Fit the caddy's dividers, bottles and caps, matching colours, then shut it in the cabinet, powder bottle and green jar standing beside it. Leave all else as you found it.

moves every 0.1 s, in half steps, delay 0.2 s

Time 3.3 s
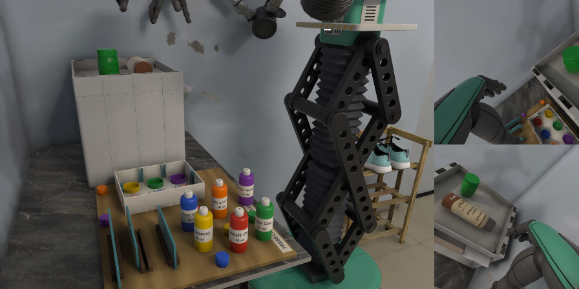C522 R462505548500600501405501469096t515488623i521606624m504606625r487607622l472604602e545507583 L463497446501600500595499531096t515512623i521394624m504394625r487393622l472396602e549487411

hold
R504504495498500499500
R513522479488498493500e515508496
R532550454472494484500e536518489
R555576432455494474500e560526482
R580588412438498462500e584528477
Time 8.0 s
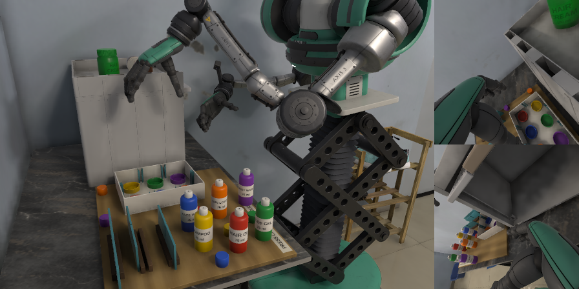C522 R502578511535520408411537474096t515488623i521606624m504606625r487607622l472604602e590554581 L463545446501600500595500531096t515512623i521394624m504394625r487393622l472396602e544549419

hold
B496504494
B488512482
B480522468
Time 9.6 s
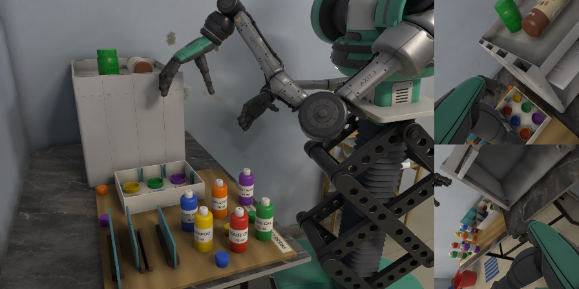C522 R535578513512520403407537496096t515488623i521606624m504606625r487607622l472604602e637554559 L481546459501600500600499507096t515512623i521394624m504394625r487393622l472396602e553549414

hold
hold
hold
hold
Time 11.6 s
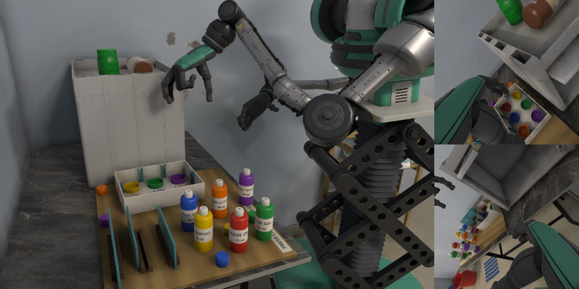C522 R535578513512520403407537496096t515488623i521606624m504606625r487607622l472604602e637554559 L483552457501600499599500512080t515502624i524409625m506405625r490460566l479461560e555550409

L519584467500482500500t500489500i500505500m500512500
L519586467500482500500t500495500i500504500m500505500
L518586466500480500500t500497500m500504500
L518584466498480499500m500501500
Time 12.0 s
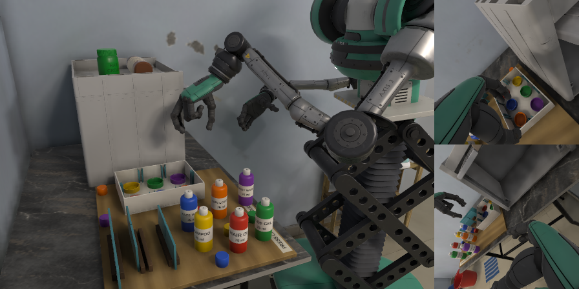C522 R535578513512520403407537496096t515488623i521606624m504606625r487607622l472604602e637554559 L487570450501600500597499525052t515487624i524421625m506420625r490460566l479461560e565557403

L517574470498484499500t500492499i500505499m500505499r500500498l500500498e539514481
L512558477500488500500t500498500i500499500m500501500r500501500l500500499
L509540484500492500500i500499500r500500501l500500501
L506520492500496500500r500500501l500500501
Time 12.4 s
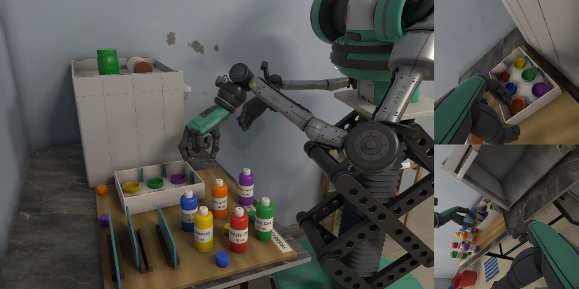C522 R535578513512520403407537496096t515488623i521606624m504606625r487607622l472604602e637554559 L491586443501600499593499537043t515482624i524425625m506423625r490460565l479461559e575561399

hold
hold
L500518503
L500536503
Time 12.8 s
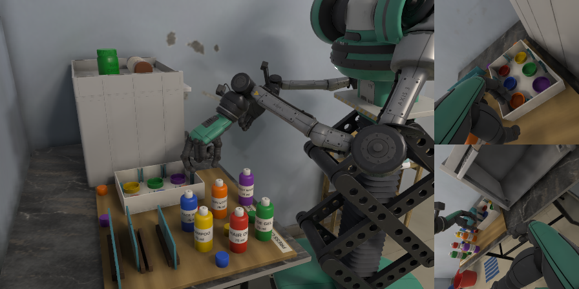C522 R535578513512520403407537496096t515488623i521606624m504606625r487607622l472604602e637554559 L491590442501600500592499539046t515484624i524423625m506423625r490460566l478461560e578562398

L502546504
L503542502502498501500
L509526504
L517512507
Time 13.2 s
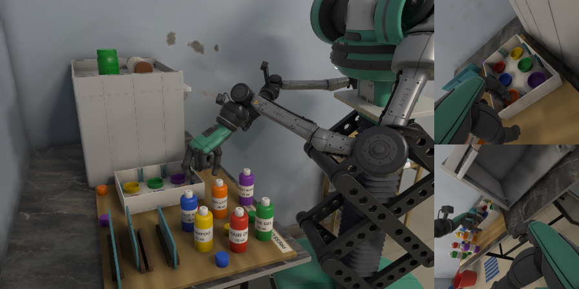C522 R535578513512520403407537496096t515488623i521606624m504606625r487607622l472604602e637554559 L492598442501600500592499539046t515484624i524423625m506422625r490460566l478461560e579563399

L527502510500498500500
L538500513500494500500
L546500519500492500500
L547500520500492500500m501501500e520506503
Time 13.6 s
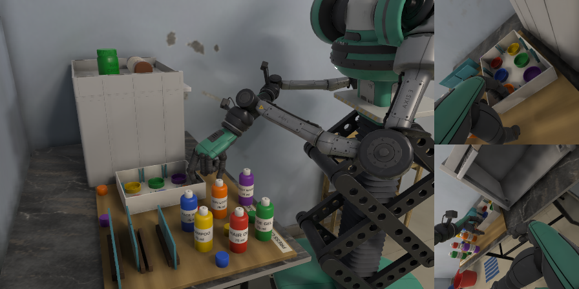C522 R535578513512520403407537496096t515488623i521606624m504606625r487607622l472604602e637554559 L496600444500600500591500541047t515484624i524422625m506421626r490460566l478461560e583564399

L549502518498492499500
L548502516498494499500
L549500518500494500500m500502499
L547500517501494498500
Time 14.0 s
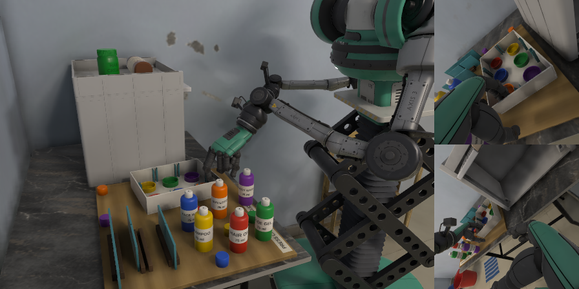C522 R535578513512520403407537496096t515488623i521606624m504606625r487607622l472604602e637554559 L506600448500600500588500547048t515484624i524421625m507421626r490460566l478461560e587566400

L543500516501494498500i500502500
L539500514
L537500514498496499500
L532500511498496499500m499502500
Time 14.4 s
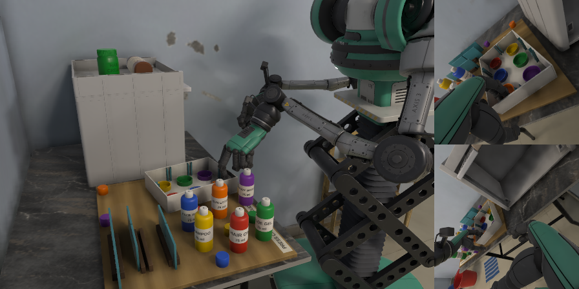C522 R535578513512520403407537496096t515488623i521606624m504606625r487607622l472604602e637554559 L515600452500600500586500550047t515484624i524422625m507422625r490460566l478461560e593567401

L512496504i499502500
L495488496
L489470494e484496495
L492456494i500499500m500499500
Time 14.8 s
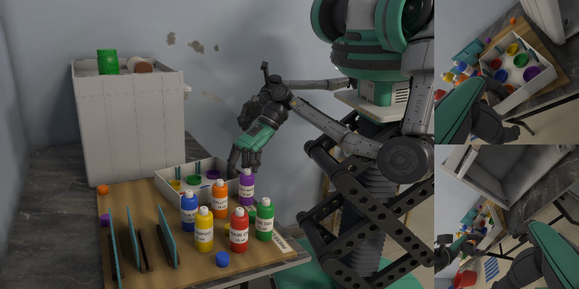C522 R535578513512520403407537496096t515488623i521606624m504606625r487607622l472604602e637554559 L520600453501600499586500552046t515484624i523423625m506423625r490460566l478461560e596568402

L494454495
L497462498
L498478499
hold
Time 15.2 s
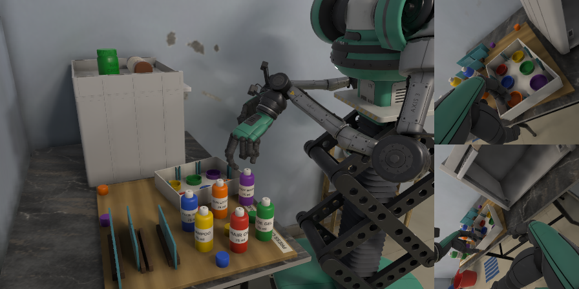C522 R535578513512520403407537496096t515488623i521606624m504606625r487607622l472604602e637554559 L518591452501600500586500552046t515484624i523423625m506423625r490460566l478461560e592567402

hold
hold
L500474500t500494500i500505500m500505500
L496452495t500489500i500511500m500511500
L481446471500502500500t500488500i500512500m500511500
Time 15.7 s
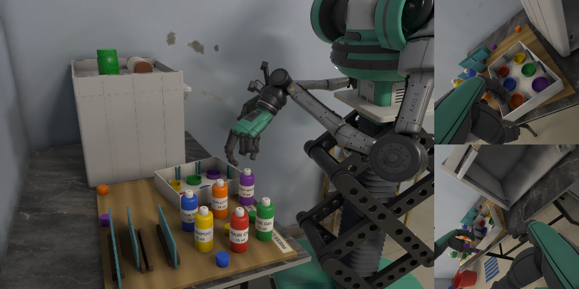C522 R535578513512520403407537496096t515488623i521606624m504606625r487607622l472604602e637554559 L518589452501600499586500552046t515484624i523423625m506423625r490460566l478461560e591567402

L463458446500506500500
L450474423500508500500t501490498i500504499m500504499r500500499l501500499
L442490413500508500500t499500500i500502500m500501500r500499500l501500500e493478445
L440498409500506500500t500498500i500501500m500501500r500499500e496476445
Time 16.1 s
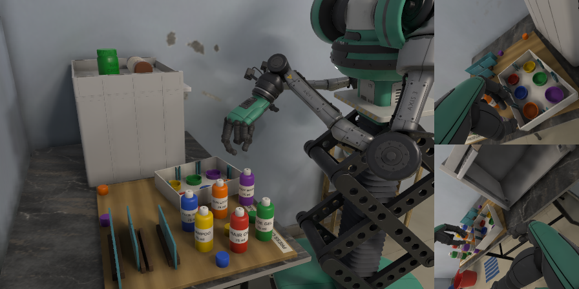C522 R535578513512520403407537496096t515488623i521606624m504606625r487607622l472604602e637554559 L513579444501600500587500550022t515471624i523435625m506434625r490460566l478461560e588566400

L439498408499506502500t501485495i499508498m500508497r500500498l500500499e497476450
L439498408500508503500t500500501i500501500m500501500r500501500l500500501
L438498409500508503500t500497499i500501500m500501500l500501500
L438498409499508502500t501489496i500506498m500505498r500500498l500500498
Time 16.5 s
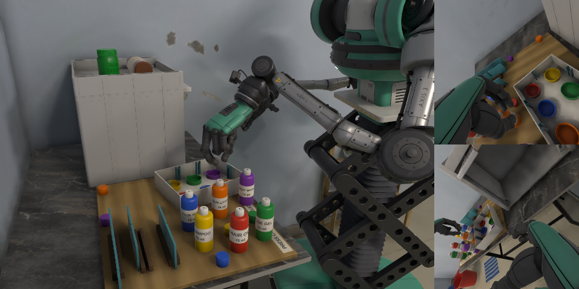C522 R535578513512520403407537496096t515488623i521606624m504606625r487607622l472604602e637554559 L500579425501600499589499545006t516461622i523440624m506440623r490460565l479461559e587561390

L438498409500508500500t500504501i501499501m500500501r500499500l500499500
L440500409500508500500l500500501
L440500409500506503500t499511503r500500502
L442506413500506503500
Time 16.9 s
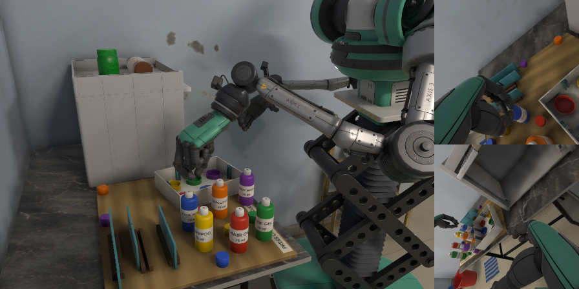C522 R535578513512520403407537496096t515488623i521606624m504606625r487607622l472604602e637554559 L487579405501600500592499539006t516461622i523441625m506440624r490460565l479461559e584556382

L447514421499506502500
L467530451499504502500
L487542481
L500534500
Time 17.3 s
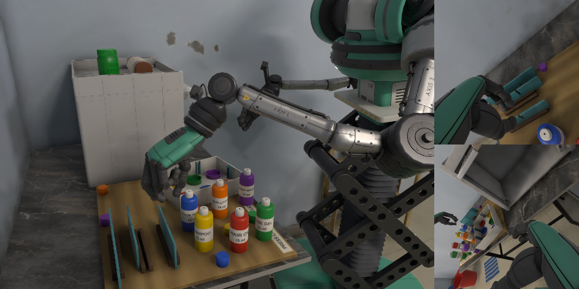C522 R535578513512520403407537496096t515488623i521606624m504606625r487607622l472604602e637554559 L475581387500600500594500535015t515468624i524438626m506438625r490460566l479461560e580552378

hold
L502502501
hold
L500502500
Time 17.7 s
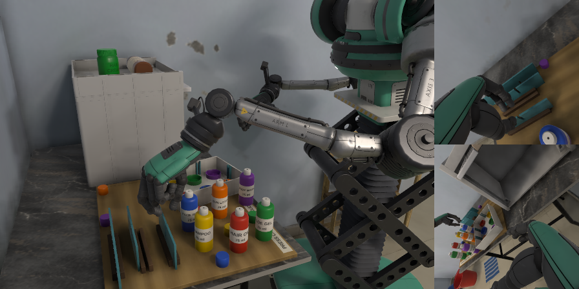C522 R535578513512520403407537496096t515488623i521606624m504606625r487607622l472604602e637554559 L475586387500600500594500535015t515468624i524438626m506438625r490460566l479461560e581552379

L500512500
L502526501
L502536501
L500538500500498497500
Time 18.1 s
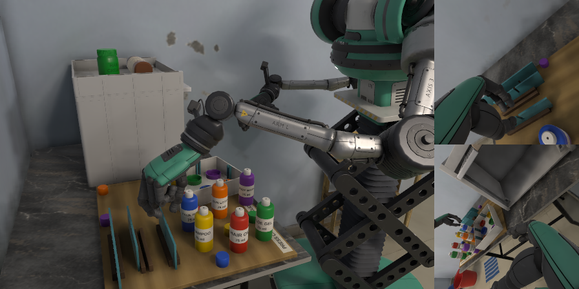C522 R535578513512520403407537496096t515488623i521606624m504606625r487607622l472604602e637554559 L475588386500600500594500535015t515468624i524438626m506438625r490460566l479461560e581552379

L500536500
L500528500500500500500
L500518500
L500504500
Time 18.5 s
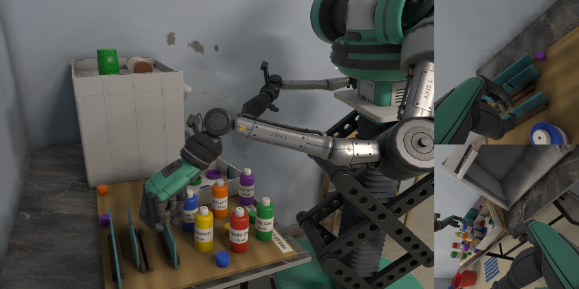C522 R535578513512520403407537496096t515488623i521606624m504606625r487607622l472604602e637554559 L475596387501600500594499535015t515468624i524438626m506438625r490460566l479461560e581554381

hold
Lt500498500i500504500m500502500
Lt500496500i500506500m500504500
Lt500496500i500506499m500504500
Lt500496500i500506499m500505500
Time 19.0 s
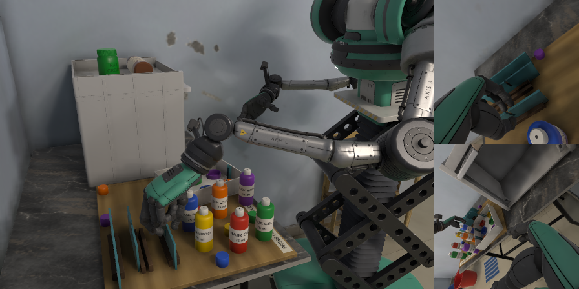C522 R535578513512520403407537496096t515488623i521606624m504606625r487607622l472604602e637554559 L475597387501600500594499535014t515468624i524439626m506439625r490460566l479461560e582554381

Lt500496500i500505500m500505500
Lt500496500i500504500m500505500
Lt500501500i499499500m500505500
Lt501486495i498507497m500506497r500500499l500500499
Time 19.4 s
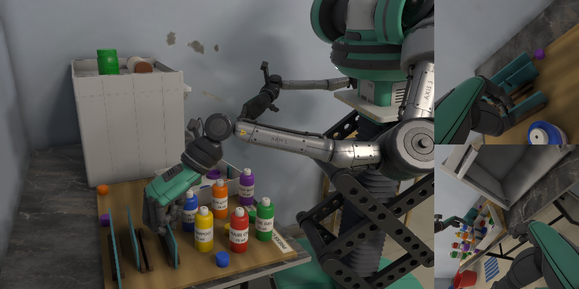C522 R535578513512520403407537496096t515488623i521606624m504606625r487607622l472604602e637554559 L475597387501600500594499535003t515463624i524446625m506445625r490460566l479461560e582554381

Lt503470486i496514493m499512492r500500497l501500497
Lt506460476i495520490m499517488
Lt506462478r500500497l501499497
Li495520490r500500497l501499497
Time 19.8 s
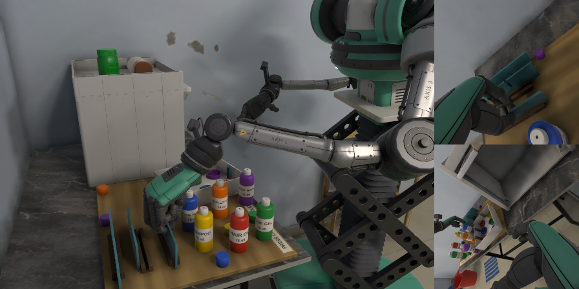C522 R535578513512520403407537496096t515488623i521606624m504606625r487607622l472604602e637554559 L475597386501600500594499535000t515461624i524448625m506448625r490460565l479461559e582554381

Lr500500497
Lr500500497l500500498
hold
L500496500r500499497l500500498
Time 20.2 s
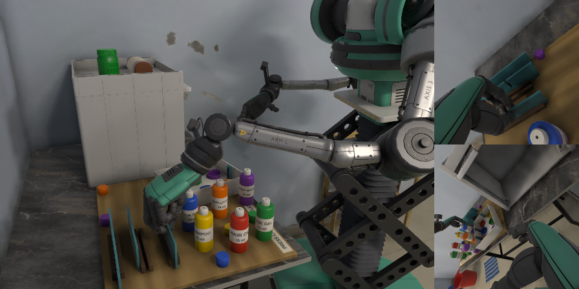C522 R535578513512520403407537496096t515488623i521606624m504606625r487607622l472604602e637554559 L475597386501600500594499535000t515460623i524448625m505448624r490460561l479460555e582554381

L500476500
L500452500
L500424500r499499499l500499499e489482482
L502408504e483478480
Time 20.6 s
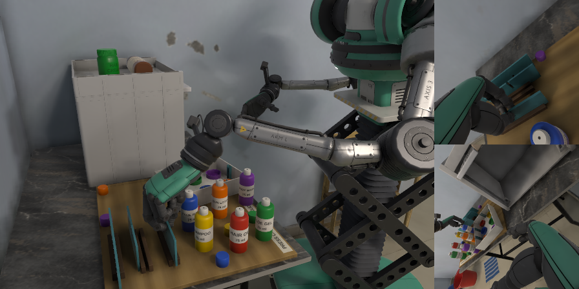C522 R535578513512520403407537496096t515488623i521606624m504606625r487607622l472604602e637554559 L475594386501600500594499535000t515460623i524448625m505448624r491459558l479460552e582554381

L503404520498498499500
L505414541498496499500r500499499l500499499
L511444570498492499500
L514474592498490499500
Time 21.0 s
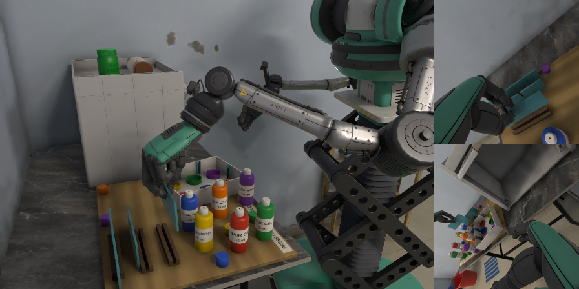C522 R535578513512520403407537496096t515488623i521606624m504606625r487607622l472604602e637554559 L475575389501600499593500536000t515460623i524448625m505448624r490459557l479459552e578550378

L516492603497488498500
L514498605497488498500
L514500605497488498500
L514500605497490498500
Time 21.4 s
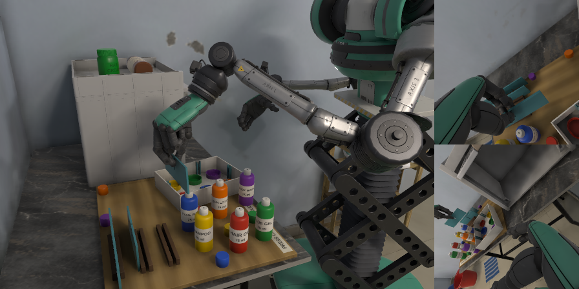C522 R535578513512520403407537496096t515488623i521606624m504606625r487607622l472604602e637554559 L478570408502600497590500543000t515460623i524448625m505448624r490458556l478458551e572552385

L516500606498490496500
L515504601498490499500i494521489r500499499e470504560
L513528584498490499500e486506549
L509552562498492499500
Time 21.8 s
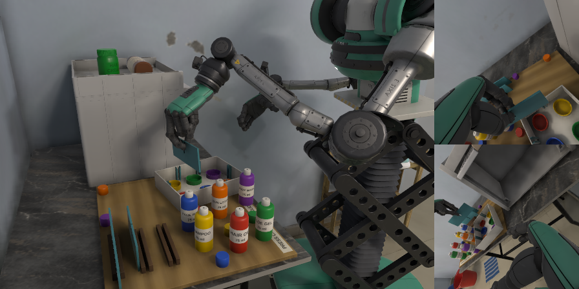C522 R535578513512520403407537496096t515488623i521606624m504606625r487607622l472604602e637554559 L481570431503600496586499550000t515460623i524448625m505448624r490458556l478458551e566555398

L505560534
L502552511
L500530500
hold
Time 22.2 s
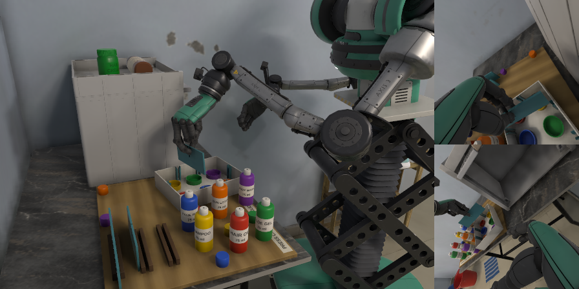C522 R535578513512520403407537496096t515488623i521606624m504606625r487607622l472604602e637554559 L483580442504600494584500554000t515460623i524448625m505448624r490457556l478458551e565557406

hold
hold
hold
L501500498501500506500
L501504498500498510500
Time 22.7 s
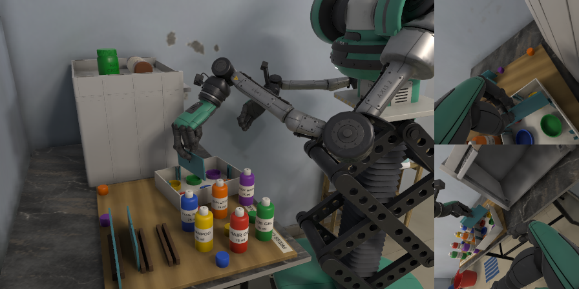C522 R535578513512520403407537496096t515488623i521606624m504606625r487607622l472604602e637554559 L483583442504600495584500554000t515460623i524448625m505448624r490457556l478458551e566558406

L500512500
L500518500
L498514503
L495506506
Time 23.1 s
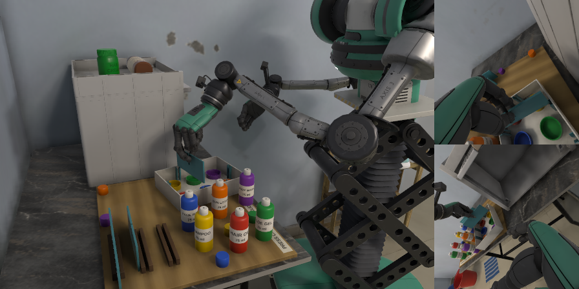C522 R535578513512520403407537496096t515488623i521606624m504606625r487607622l472604602e637554559 L482584442499600495584503555000t515460623i524448625m505448624r490457556l478458551e568559405

L496504505505500504500
L501506498508500506500
L504512495508500506500i493521488
L504516495505500504500
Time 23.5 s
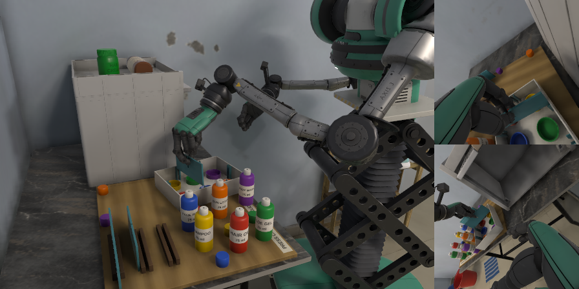C522 R535578513512520403407537496096t515488623i521606624m504606625r487607622l472604602e637554559 L482586442498600496583503555000t515460623i524449625m505448624r490457556l478458551e568559406

L504518495
L502518497
L501512498
hold
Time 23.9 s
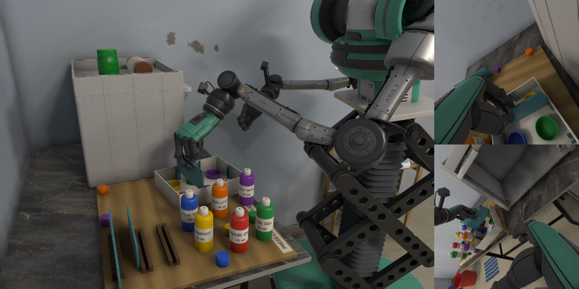C522 R535578513512520403407537496096t515488623i521606624m504606625r487607622l472604602e637554559 L482589441496600500583504555000t515460623i524449625m505448624r490457556l478458551e571561404

hold
hold
L500514500502500501500
L500528500502498501500
L501536498
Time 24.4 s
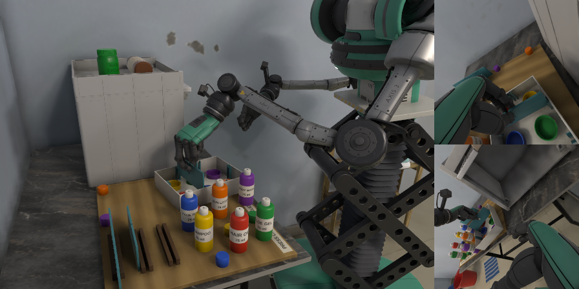C522 R535578513512520403407537496096t515488623i521606624m504606625r487607622l472604602e637554559 L482590442496600499583504555000t515460623i524449625m505448624r490457556l478458551e572561404

L500534500
L500522500
hold
hold
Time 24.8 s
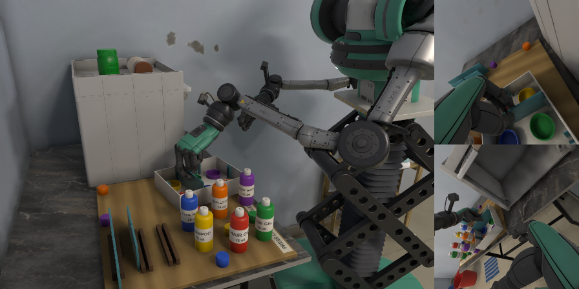C522 R535578513512520403407537496096t515488623i521606624m504606625r487607622l472604602e637554559 L482596441495600500583504556000t515460623i524449625m505448624r490457556l478458551e573562404

Li493522488m500516490
Lt504471486i495517492m500513493
L501506498t501490497i498506498m500505498
L501504498t500501500i501500500m499500500
L501502498t500501500i501499500m499499500e498498493
Lt500501499i501498499m500498499
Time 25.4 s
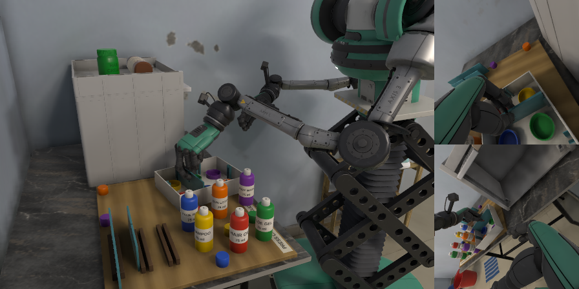C522 R535578513512520403407537496096t515488623i521606624m504606625r487607622l472604602e637554559 L482596442495600500583504556000t515461624i523448625m505447625r490457556l478458551e574562404

L500502500t500502499i500498499m500498499
L500498500t500505500i501493500m500494500r500501501l500501501
L502476501t500507501i500492501m501493501r500501502
L498454496t500504501r500501505l501502505
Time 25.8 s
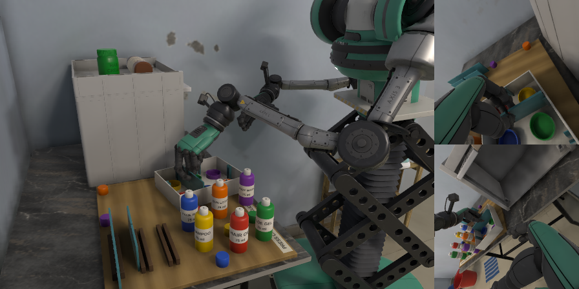C522 R535578513512520403407537496096t515488623i521606624m504606625r487607622l472604602e637554559 L482597441496600500583504556004t515464623i524446624m505445624r490457556l478458551e573562404

L485450469498504503500r500501504l501501504
L472458440496508505500i499499500r500501507
L463476416495512506500l500500502
L460492403495512506500r500501504
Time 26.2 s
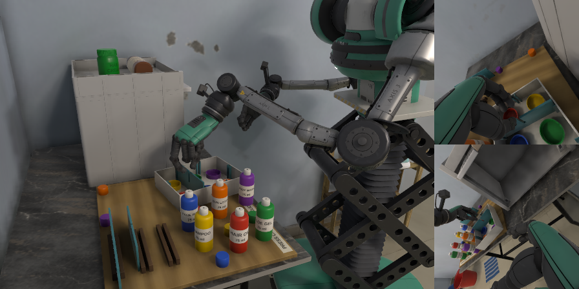C522 R535578513512520403407537496096t515488623i521606624m504606625r487607622l472604602e637554559 L481588437494600499584506554016t515469624i524438625m506438625r490459561l479460555e572561402

L458500399495512506500l500500502e510476440
L458500399494512508500l500500502
L458498399496512509500
L458498399496512509500l500500502
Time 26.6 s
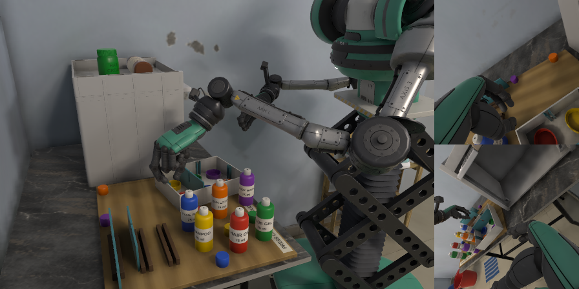C522 R535578513512520403407537496096t515488623i521606624m504606625r487607622l472604602e637554559 L472587417490599496588511546016t515469624i524438625m506438625r490460566l478460557e573556391

L458498402494512508500
L462500407495512506500
L469500425495510506500
L476500445496506505500
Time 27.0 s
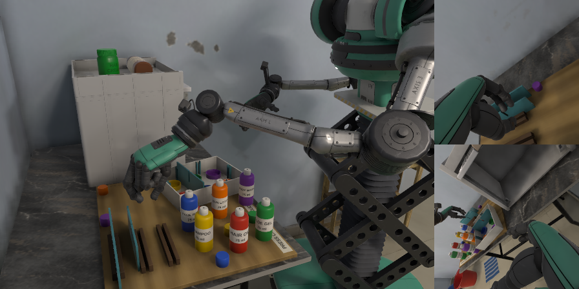C522 R535578513512520403407537496096t515488623i521606624m504606625r487607622l472604602e637554559 L463587396484599494591517537016t515469624i524438625m506438625r490460566l478461560e574551382

L487498471498504503500
hold
hold
hold
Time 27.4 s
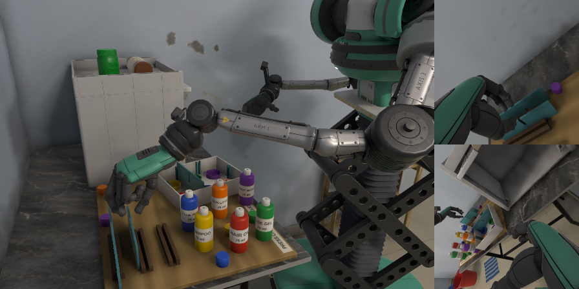C522 R535578513512520403407537496096t515488623i521606624m504606625r487607622l472604602e637554559 L458587386481598493592520532016t515469624i524438625m506438625r490460566l478460560e574548378

hold
hold
L502518501
L502534501500498500500
L502538501
